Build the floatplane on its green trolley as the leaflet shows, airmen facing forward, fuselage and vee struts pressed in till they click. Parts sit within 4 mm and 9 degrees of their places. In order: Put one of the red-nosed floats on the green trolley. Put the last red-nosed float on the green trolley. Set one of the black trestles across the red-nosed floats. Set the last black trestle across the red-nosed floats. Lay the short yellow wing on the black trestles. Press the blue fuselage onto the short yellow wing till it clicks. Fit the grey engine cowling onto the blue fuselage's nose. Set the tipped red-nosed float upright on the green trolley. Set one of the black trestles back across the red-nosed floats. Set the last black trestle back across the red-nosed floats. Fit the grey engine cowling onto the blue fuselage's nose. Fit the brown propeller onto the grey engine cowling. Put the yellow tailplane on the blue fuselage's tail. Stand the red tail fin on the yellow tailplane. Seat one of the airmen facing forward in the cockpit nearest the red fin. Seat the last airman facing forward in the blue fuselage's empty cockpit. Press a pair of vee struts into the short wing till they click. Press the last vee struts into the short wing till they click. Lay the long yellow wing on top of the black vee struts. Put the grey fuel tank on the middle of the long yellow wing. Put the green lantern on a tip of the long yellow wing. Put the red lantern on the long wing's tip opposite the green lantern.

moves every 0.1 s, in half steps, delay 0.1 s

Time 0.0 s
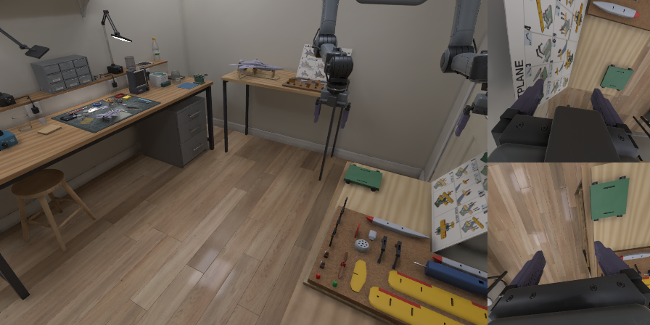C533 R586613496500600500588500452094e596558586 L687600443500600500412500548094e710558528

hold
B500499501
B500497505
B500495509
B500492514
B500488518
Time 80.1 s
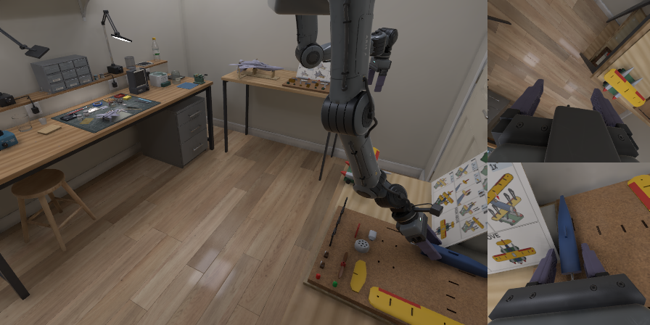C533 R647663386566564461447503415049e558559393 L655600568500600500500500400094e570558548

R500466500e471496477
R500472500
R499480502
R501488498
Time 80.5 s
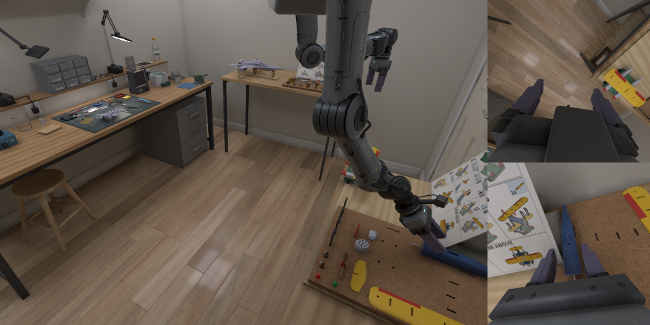C533 R647656386566565461447503415049e553558389 L655600568500600500500500400094e570558548

hold
hold
hold
R502512501
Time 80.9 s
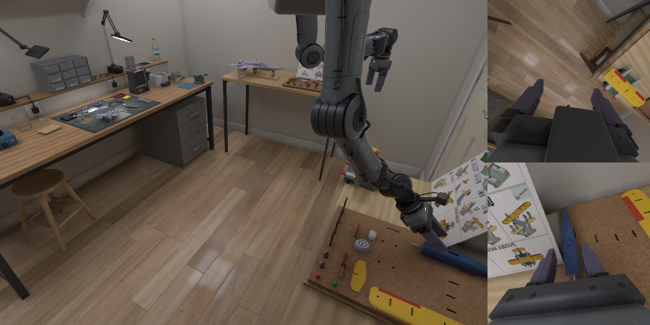C533 R647655386566564461447503415049e553558388 L655600568500600500500500400094e570558548

R500526500
R499534502
R499538502
R499538502503500499500
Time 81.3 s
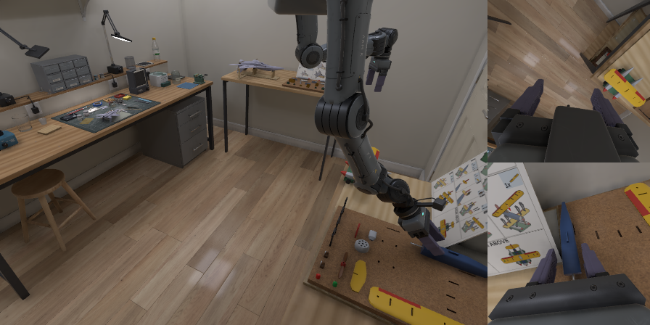C533 R647661386566564461447503415049e556559392 L655600568500600500500500400094e570558548

R499532502
R500522500
R502514501
R500508500
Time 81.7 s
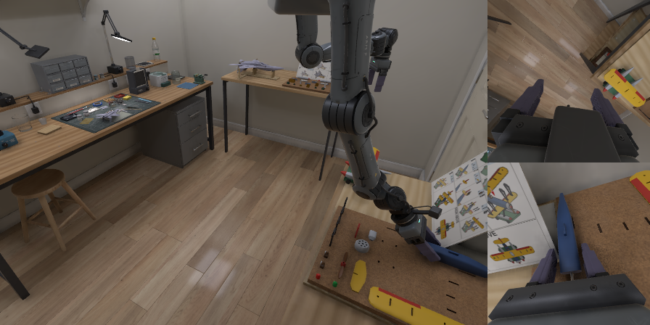C533 R647667386567564462447505415049e562559398 L655600568500600500500500400094e570558548

hold
hold
R498500499500500500460
R498500499500500500460
R500500500500500500460
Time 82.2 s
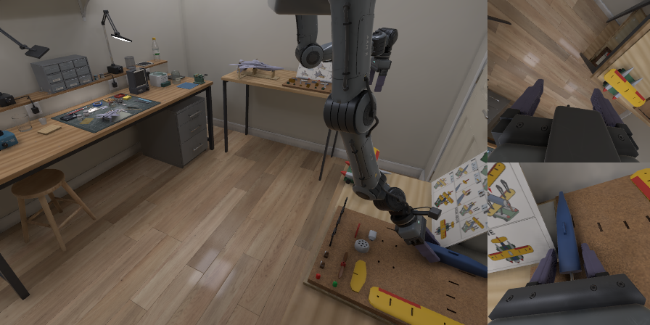C533 R647667386566564462447505415049e563559399 L655600568500600500500500400094e570558548

hold
R500500500500500500490
R500500500500500500490
R500500500500500500490
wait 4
R500482500
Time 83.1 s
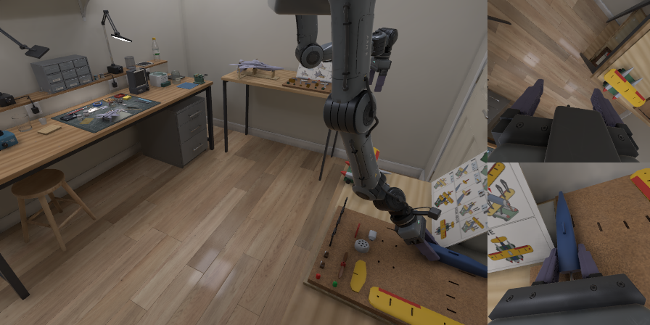C533 R647667386566564462447505415037e563559399 L655600568500600500500500400094e570558548

R498462499502500496500
R484444501513500488500
R469432509524498479500 L501500498500502500460
R455434513536498469500 L501502489503510499460
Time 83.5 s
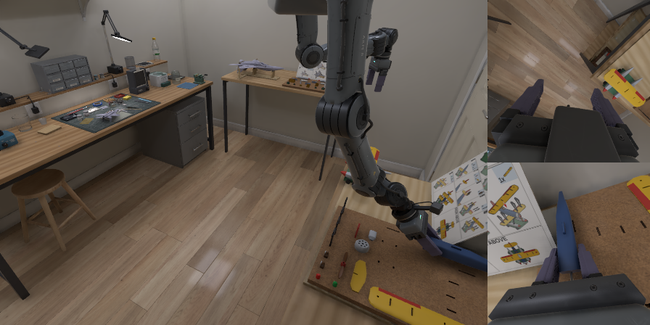C533 R646660386569564465447510416037e554558391 L655599568500600500500500400094e570558548

R450442519546498463500 L505502476504520496460
R448448523549496464500 L509500460508536493500
R450452524552492468500 L512502445511548492469
R452454528555490472500 L515502436512556490500
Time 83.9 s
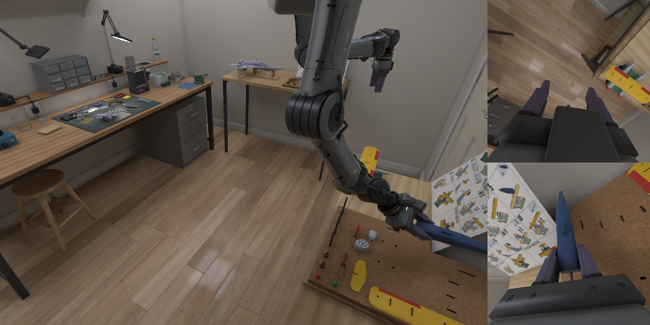C533 R635647390583553485456548424037e535552378 L656600563503600503483504401064e568559546

R456454529556488474500 L514502429513560491500
R461456534556486477500 L510502422513560491500
R466456537556484481500 L507502419512560490500
R467456539557482484500 L503502414510560489500
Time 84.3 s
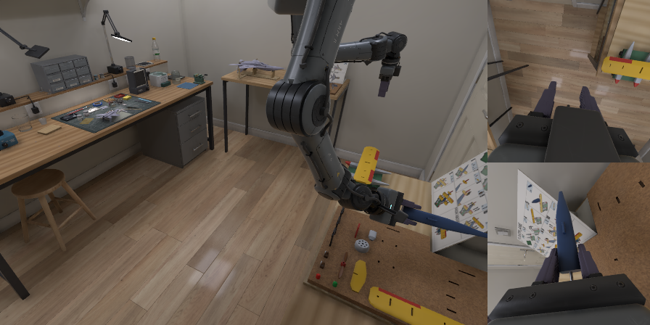C533 R626636397593536512474583450037e526546371 L659600547513599510443516419047e563559546

R470456541556482486500 L498502407507560490500
R474458543556480488500 L489502402507560490500
R478458543555476489500 L484500398505560489500
R479460546555474492500 L476500396504560488500
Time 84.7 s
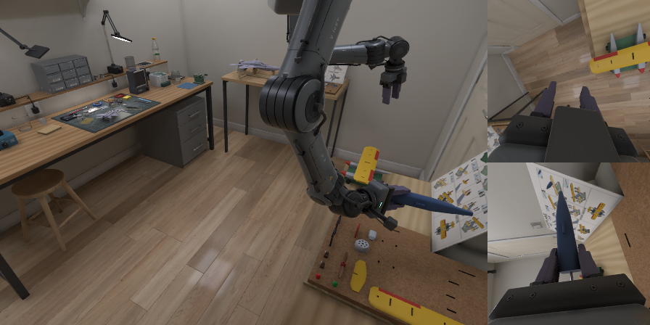C533 R619627406592515536489599488037e523544369 L658600527525596508414526455047e558560546

R481460546555472494500 L470498395503558490500
R485460551554470496500 L465496397503556490500
R489460553552468499500 L460494397501554489500
R491462554549466500500 L454494401498552490500
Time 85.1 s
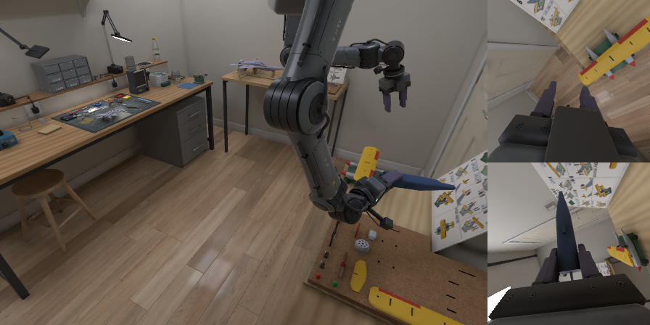C533 R615618417582491556491596528037e526546370 L651600503534594498406534498047e554560548

R494464553548464502500 L449492402496550489500
R496464556547460504500 L442488406496550489500
R498466557545458505500 L439486409496548491500e476500495
R502468557540458505500 L438486410494546490500
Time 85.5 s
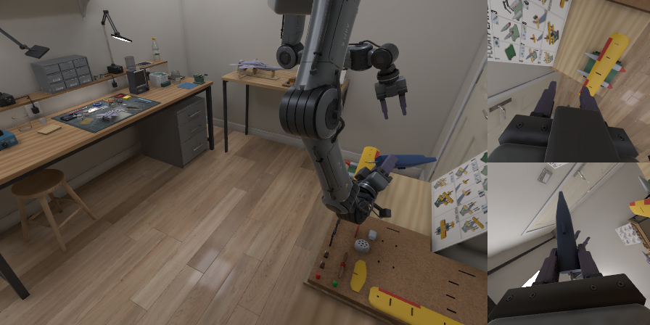C533 R613609429565468569477579557037e534549373 L640598481538591482416542533047e551559550

R504472554535458506500 L435484411494544490500
R504478545527462505500 L435484420494542490500
R503484533518470505500 L440486427494538490500
R503490521510482503500 L458500441496528491500
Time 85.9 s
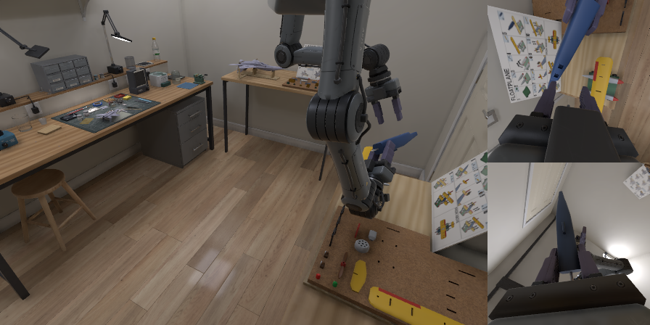C533 R614603440544450575455560566037e548553376 L625595462536587466435550558047e549559550

R503494513506490501500 L480512456496518494500
L493516474e503502490
R499498502 L501512485e496502489
L501508494e498502495
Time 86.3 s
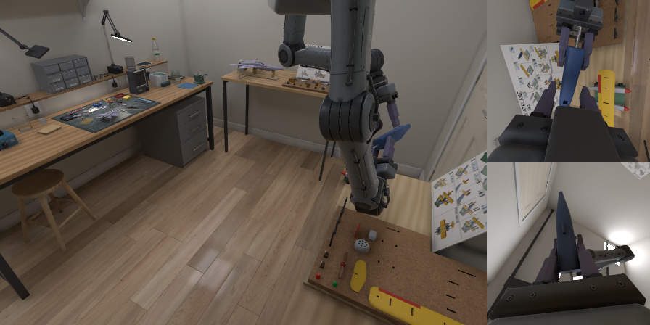C533 R614602444537447576447555565037e553554377 L620596452535584459447554565047e552559551

R500500500
L501502503500502500500
L500500500
hold
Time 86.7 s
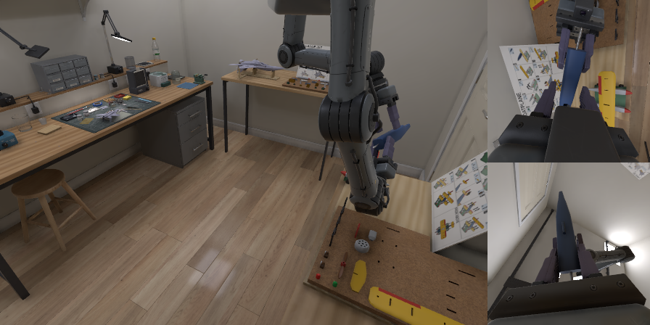C533 R614601444537447576447555565037e553554377 L620597451534584458447554565047e552559550

L503502499
L504510496496498498500
L506520492494498495500
L511528488
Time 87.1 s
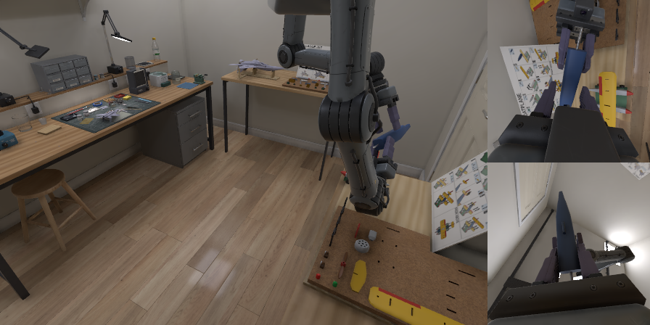C533 R614601444537447576447555565037e553554377 L620599451535583457447556564047e553559551

L513530487
L512520486
L506514492
hold
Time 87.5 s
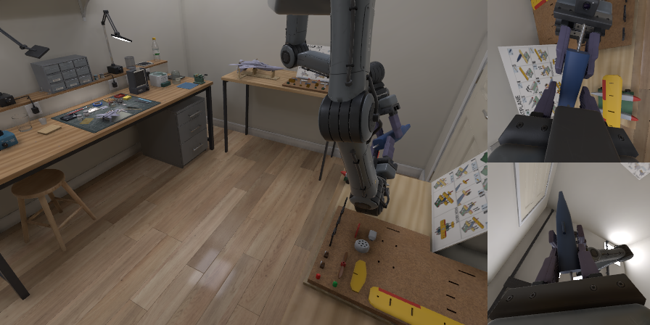C533 R614601444537447576447555565037e553554377 L623604448536582456448557564047e556559549

hold
L500500500500500500460
L500500500500500500460
L500500500500500500460
hold
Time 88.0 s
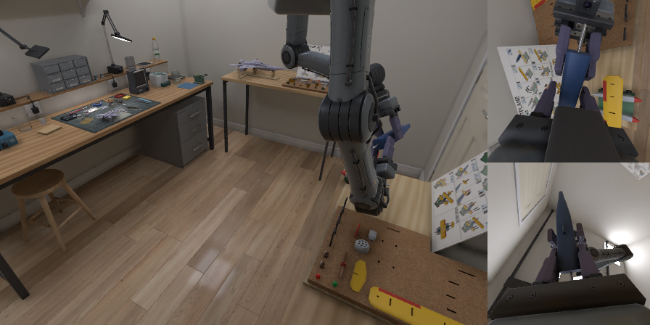C533 R614601444537447576447555565037e553554377 L623605448536582456448557564047e556560549

L500500500500500500460
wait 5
R499500502500500500515
hold
hold
hold
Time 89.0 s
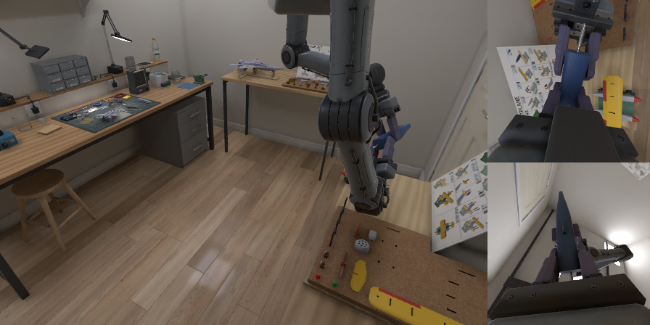C533 R614601444537447576448556565037e553554377 L623605448536582456448557564032e556559549

hold
hold
hold
hold
R495510484
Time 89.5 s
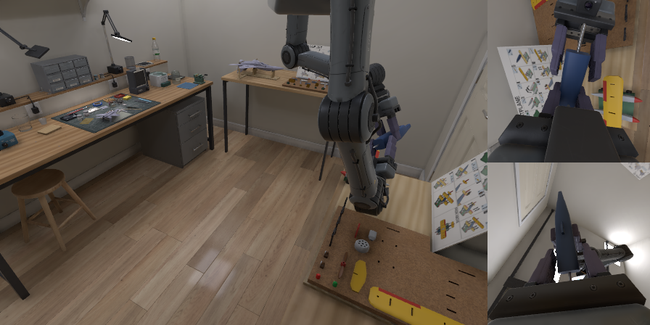C533 R614601444537447576448555565052e553554377 L623605447536582456448557564032e556560549

R485522468
R473536446497498501500 L500500500
R465546431496498503500 L501502503502502501500
R460546419487494509500 L504510511506506501500
